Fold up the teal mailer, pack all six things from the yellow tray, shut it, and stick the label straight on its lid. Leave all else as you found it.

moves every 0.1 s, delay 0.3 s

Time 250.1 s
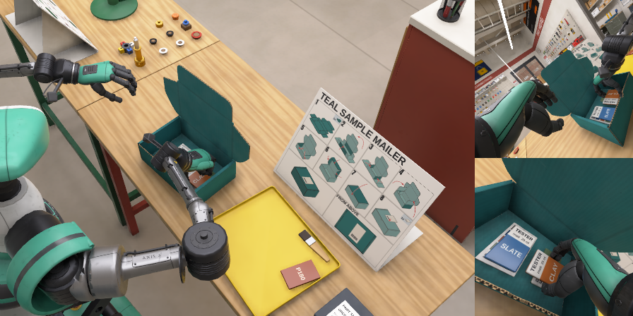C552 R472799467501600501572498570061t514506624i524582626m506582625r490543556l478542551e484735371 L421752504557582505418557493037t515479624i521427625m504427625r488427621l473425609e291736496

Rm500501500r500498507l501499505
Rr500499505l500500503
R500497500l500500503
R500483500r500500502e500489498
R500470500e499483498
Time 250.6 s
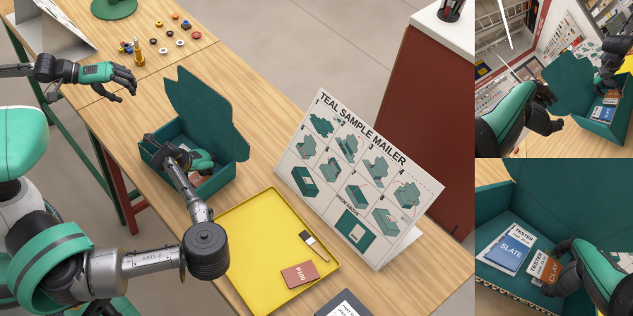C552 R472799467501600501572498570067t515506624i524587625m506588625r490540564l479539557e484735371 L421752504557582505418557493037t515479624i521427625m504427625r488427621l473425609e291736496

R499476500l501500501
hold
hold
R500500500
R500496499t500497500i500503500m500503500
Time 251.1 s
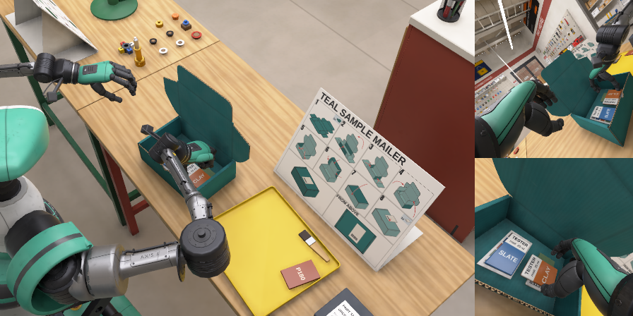C552 R472790467501600501572498570066t515506624i524587625m506588625r490540566l479539559e484730370 L421752504557582505418557493037t515479624i521427625m504427625r488427621l473425609e290736496

R501477498t500491500i500509500m500509500
R504458495t500486500i500514500m500514500
R513459484500501500500t500486499m500514500
R524471473500502500500e501491467
R532483465500503500500i500504499e501497457
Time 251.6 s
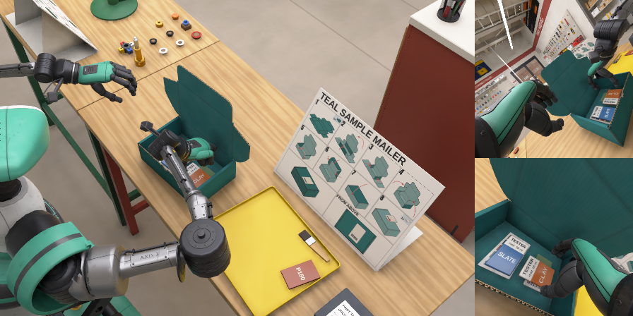C552 R473781466501600501572498570083t515498625i524596626m506596625r490540566l479539559e484727368 L421752504557582505418557493037t515479624i521427625m504427625r488427621l473425609e291736496

R535491461500503500500e499503454
R535495459499503500500e496506455
R536495460499504500500
R536498460500505500500
R536502460500505500500
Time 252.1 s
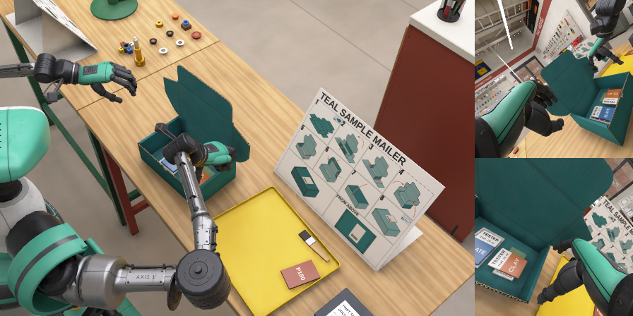C552 R489772448502600501575498566096t515489623i524604625m506604625r490540566l479539559e484727346 L421752504557582505418557493037t515479624i521427625m504427625r488427621l473425609e291737496

R537502461499506500500
R537502461499507500500
R537503461500507500500
R536503461500507500500
R537503461500507500500
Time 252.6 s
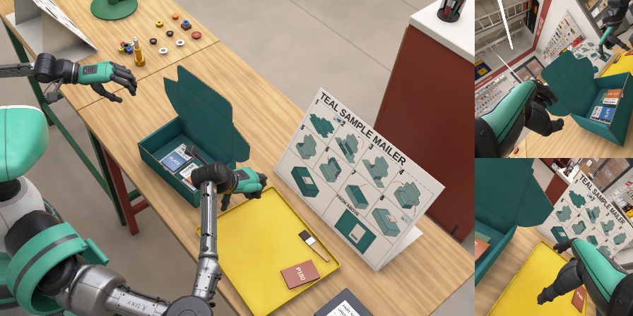C552 R508772426501600501582498558096t515489623i524605625m506604625r490540566l479539559e478732326 L421752504557582505418557493037t515479624i521427625m504427625r488427621l473425609e290736496

R537503461500507500500
R537504461500507500500
R536504461500507499500
R536507462500507499500
R533513465499507500500
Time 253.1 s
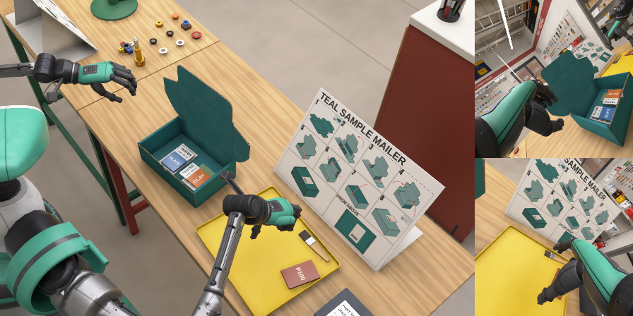C552 R528774405501600501588499547096t515489623i524605625m506605625r490540566l479539559e471735315 L421752504557582505418557493037t515479624i521427625m504427625r488427621l473425609e290736496

R522529477
R510541489500502499500
R503530496
R500510499
hold
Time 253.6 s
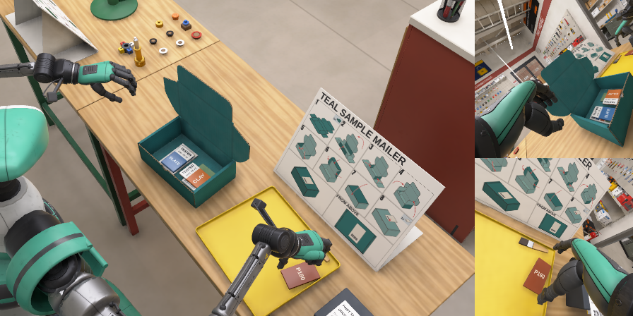C552 R542786390501600500592499539096t515489623i524605625m506605625r490540566l479539559e468737311 L421752504557582505418557493037t515479624i521427625m504427625r488427621l473425609e290736496

hold
hold
hold
R500500501
hold
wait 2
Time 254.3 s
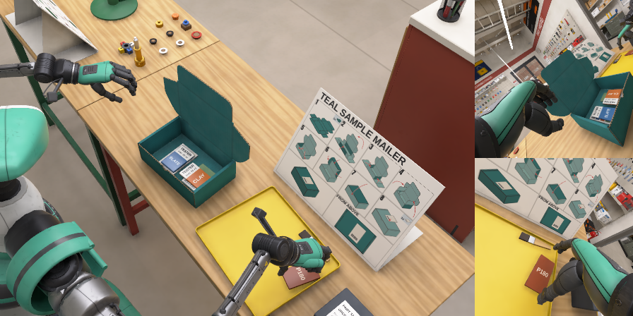C552 R542789390502600501592498538096t515489623i524605625m506605625r490540566l479539559e468738311 L421752504557582505418557493037t515479624i521427625m504427625r488427621l473425609e290736496

R500517500500502500500
R500532500500503500500
R500529499
R500515500500501500500
R500509500
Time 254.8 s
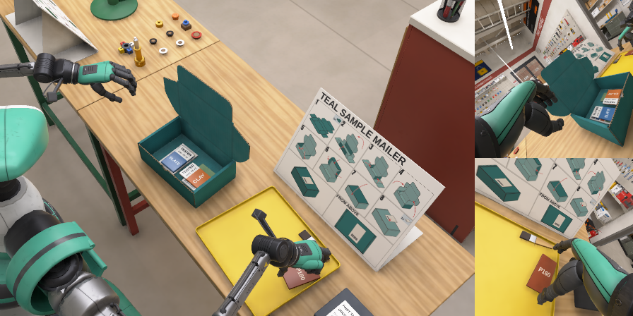C552 R542796390502600500593498536096t515489623i524605625m506605625r490540566l479539559e469738312 L421752504557582505418557493037t515479624i521427625m504427625r488427621l473425609e290736496

R500508500
hold
hold
hold
Rt500505501i500495501m500497500
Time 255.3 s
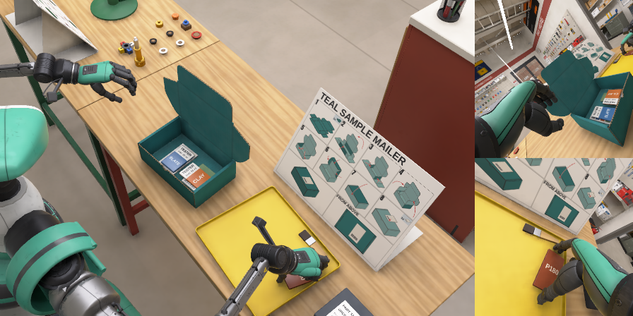C552 R542801390502600501594498535096t515489623i524605625m506604625r490540566l479539559e469739312 L421752504557582505418557493037t515479624i521427625m504427625r488427621l473425609e290736496

Rt500511501i500489501m500491500
Rt500514501i500486501m500487501
Rt500513501i500489500m500487501
Rt500500501i500502500m500487501
Rt501504501i499498500m500499500
R499503499t501510501i499496501m500498500r500500499l500500499
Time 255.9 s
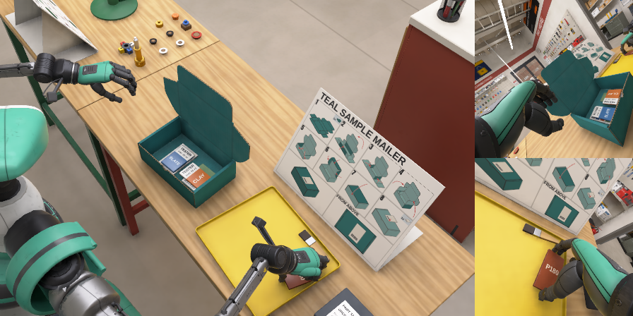C552 R542801390503600501593497535086t514496624i524596625m506597625r490540566l479539559e469739312 L421752504557582505418557493037t515479624i521427625m504427625r488427621l473425609e290736496

Rt501517501i499493501m500497500r500500497l500500497
Rt500517501m500495500
Rr500500497
Rt500514502i500492501m500493501r500500497l501501498
R500501499l501501498
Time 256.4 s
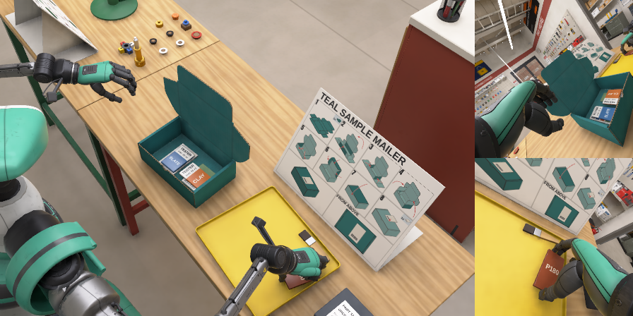C552 R542801390502600501593498535085t515496624i524597625m506597625r490540564l479539557e469739312 L421752504557582505418557493037t515479624i521427625m504427625r488427621l473425609e290736496

R500499499r500500497l501501498
R500497500r500500497l500500498
R500496500
Rt501514501m500494500r500501497l500500498
hold
